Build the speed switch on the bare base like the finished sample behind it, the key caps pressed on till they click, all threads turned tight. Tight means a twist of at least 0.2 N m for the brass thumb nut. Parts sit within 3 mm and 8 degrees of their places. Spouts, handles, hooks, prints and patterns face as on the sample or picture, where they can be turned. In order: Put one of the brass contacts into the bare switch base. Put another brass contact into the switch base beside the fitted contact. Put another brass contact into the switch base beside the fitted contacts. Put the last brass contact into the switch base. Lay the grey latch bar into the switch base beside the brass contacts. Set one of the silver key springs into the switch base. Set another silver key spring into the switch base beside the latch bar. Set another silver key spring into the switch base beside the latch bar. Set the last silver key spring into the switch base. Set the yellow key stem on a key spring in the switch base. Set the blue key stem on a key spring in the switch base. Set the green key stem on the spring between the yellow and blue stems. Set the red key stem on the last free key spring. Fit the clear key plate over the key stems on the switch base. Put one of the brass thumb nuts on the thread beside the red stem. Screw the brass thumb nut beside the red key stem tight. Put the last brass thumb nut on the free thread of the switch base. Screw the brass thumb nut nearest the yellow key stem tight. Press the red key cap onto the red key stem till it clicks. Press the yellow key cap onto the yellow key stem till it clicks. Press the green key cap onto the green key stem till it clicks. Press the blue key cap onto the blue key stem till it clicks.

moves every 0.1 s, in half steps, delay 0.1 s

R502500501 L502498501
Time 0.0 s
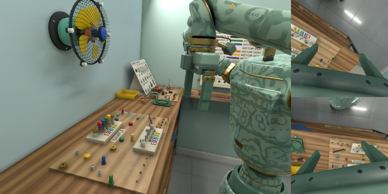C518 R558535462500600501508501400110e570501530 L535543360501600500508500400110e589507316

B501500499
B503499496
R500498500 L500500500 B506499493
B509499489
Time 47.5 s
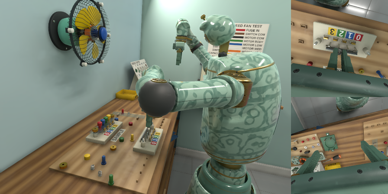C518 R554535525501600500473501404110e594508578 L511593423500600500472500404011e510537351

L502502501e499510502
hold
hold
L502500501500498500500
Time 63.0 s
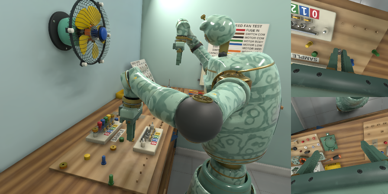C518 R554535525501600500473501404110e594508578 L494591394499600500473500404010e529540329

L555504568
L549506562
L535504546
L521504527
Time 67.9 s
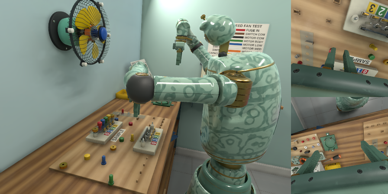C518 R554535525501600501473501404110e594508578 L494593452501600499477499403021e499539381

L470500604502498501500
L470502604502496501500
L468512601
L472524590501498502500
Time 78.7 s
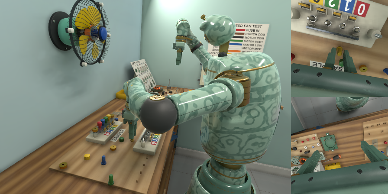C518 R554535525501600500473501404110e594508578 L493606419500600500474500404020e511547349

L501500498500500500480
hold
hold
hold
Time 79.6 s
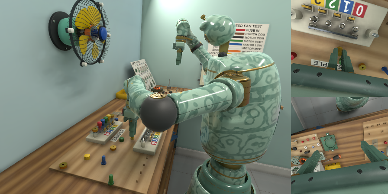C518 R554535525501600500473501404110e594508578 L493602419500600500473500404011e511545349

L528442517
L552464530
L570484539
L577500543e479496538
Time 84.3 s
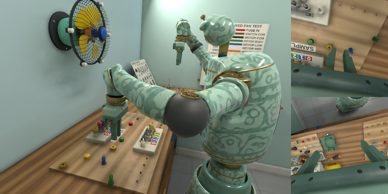C518 R554535525501600500473500404110e594508578 L478591388501600500473501404020e524540333

L460534453
L478526477
L492516493
L500510500
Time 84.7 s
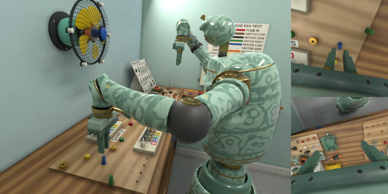C518 R554535525501600500473501404110e594508578 L470597379501600500473500404020e525542332

hold
hold
hold
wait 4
L502510501
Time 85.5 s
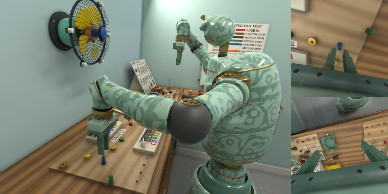C518 R554535525501600500473501404110e594508578 L470598379500600500473500404020e525543332

L502522499
L502526499
L502522499
L502518501
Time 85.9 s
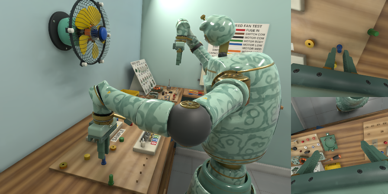C518 R554535525501600500473501404110e594508578 L471603379500600500473500404020e526544332

L500514500
L500510500
L502506501
hold
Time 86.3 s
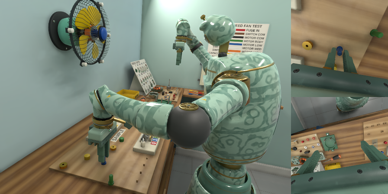C518 R554535525501600500473501404110e594508578 L471606379500600500473500404020e526545332

hold
L500500500500500500480
hold
hold
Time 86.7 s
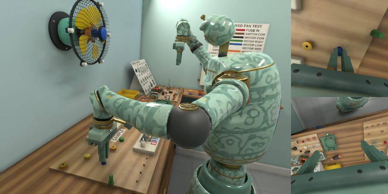C518 R554535525501600500473501404110e594508578 L471606379500600500473500404011e526546332

hold
L501496498
L501484498
L504468501
L513446512
L524430524
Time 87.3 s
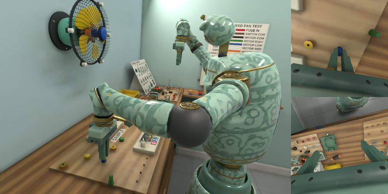C518 R554535525501600500473501404110e594508578 L471602379500600500473500404011e526544332

L543440544
L563462562
L575482572
L578496577
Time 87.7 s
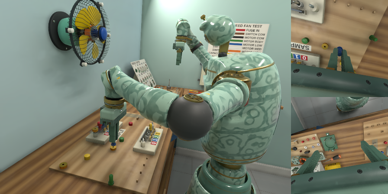C518 R554535525501600500473501404110e594508578 L480590388500600500473500404011e525540332

L578500577
L580500577
L578504575
L572506569
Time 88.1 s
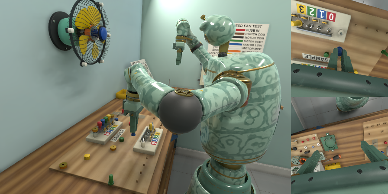C518 R554535525501600500473501404110e594508578 L497590405500600500473499404011e520539337

L553506553
L534506533
L516506515
L505504506
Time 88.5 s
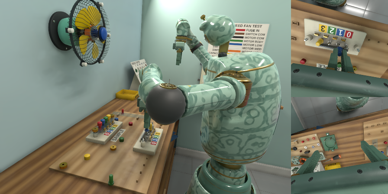C518 R554535525501600500473501404110e594508578 L508591416500600500473500404011e514538344

hold
hold
hold
L502502499
L502504499
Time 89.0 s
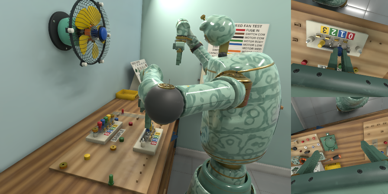C518 R554535525501600500473501404110e594508578 L509592417500600500473500404011e514539345

L502506499500498500500
L500508500
L500510500
L500510500
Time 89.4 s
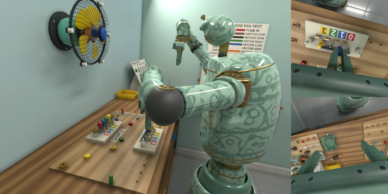C518 R554535525501600500473501404110e594508578 L509593417500600500474500404011e514539345

L502510499
L502510499
L500510500
L500510500
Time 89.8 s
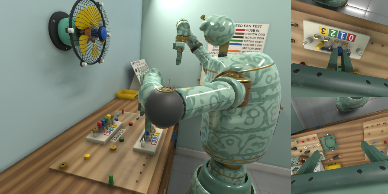C518 R554535525501600500473501404110e594508578 L509596417500600500474500404011e514541345

L502508501
hold
hold
hold
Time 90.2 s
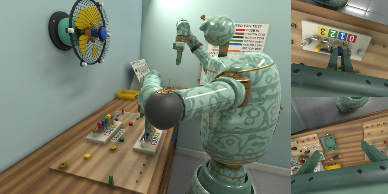C518 R554535525501600500473501404110e594508578 L509597417500600500474500404011e514542345

L500500500500500500510
L500500500500500500509
hold
hold
L501492498
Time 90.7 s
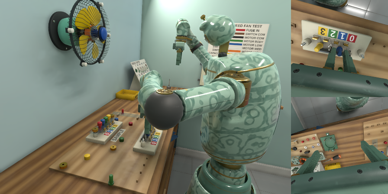C518 R554535525501600500473501404110e594508578 L509597417500600500474500404020e514542345

L502478499
L501468498
L497462495499502502500
L492470479500508500500
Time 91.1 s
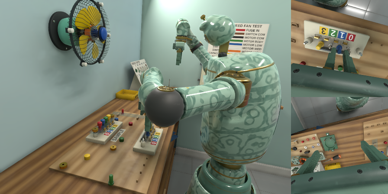C518 R554535525501600500473501404110e594508578 L509593417500600500473500404020e514539345

L482486455500518500500
L468496430500526500500
L459498411500532500500
L455500404498536499500
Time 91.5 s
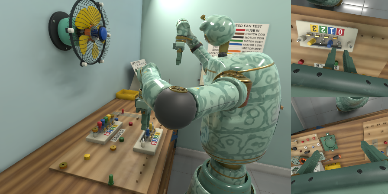C518 R554535525501600500473500404110e594508578 L505589408500600500462500408020e520539337

L456500402498536501500
L456500402499536502500
L456498400499538502500
L456500400498538501500
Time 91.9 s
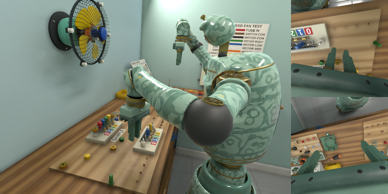C518 R554535525501600500473500404110e594508578 L495589386500600501438501422020e535540325

L454506401498538501500
L457518410498534499500
L464532423498528499500
L474536445499520502500
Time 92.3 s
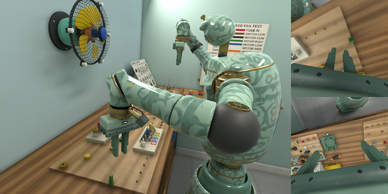C518 R554535525501600500473500404110e594508578 L485591365501600501419501442020e543540321

L487528473499512502500
L495518490
L498508499
L499504502
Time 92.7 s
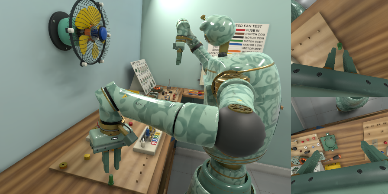C518 R554535525501600500473501404110e594508578 L481598357501600500413501451020e544541320

hold
hold
hold
L502510501
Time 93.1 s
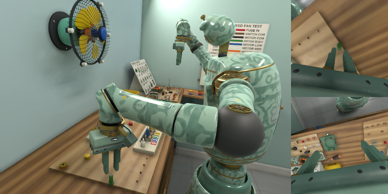C518 R554535525501600500473501404110e594508578 L481598357500600500413500451020e544541320

L502520499
L502522499
L500520500
L499518502
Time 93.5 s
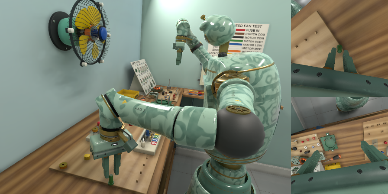C518 R554535525501600500473501404110e594508578 L481602357500600500413500451020e544541320

L500514500
L500510500
L502506501
hold
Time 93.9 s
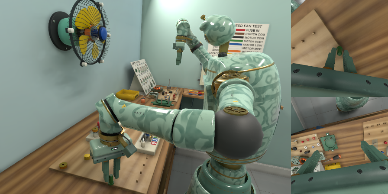C518 R554535525501600500473501404110e594508578 L481605357500600500413500451020e543542321

L501500498
L501500498500500500480
hold
hold
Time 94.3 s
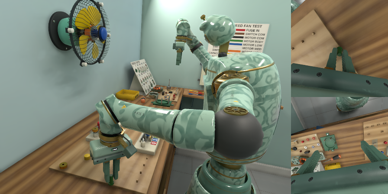C518 R554535525501600500473501404110e594508578 L481606357500600500413500451011e543542321

hold
L500496500
L501490502
L503480505
L508462515
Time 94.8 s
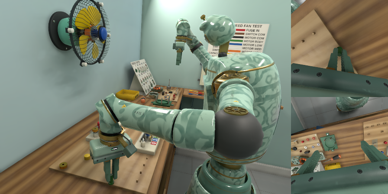C518 R554535525501600500473501404110e594508578 L481605357500600500413500451011e543542321

L516446532
L523438550500502500500
L529434565500504500500
L533434572
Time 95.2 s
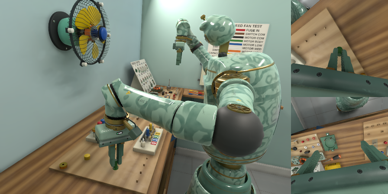C518 R554535525501600500473501404110e594508578 L484594364500600500413500451011e543541321

L536434577501504498500
L535436579
L535440579501502498500e454478528
L535454579501504498500
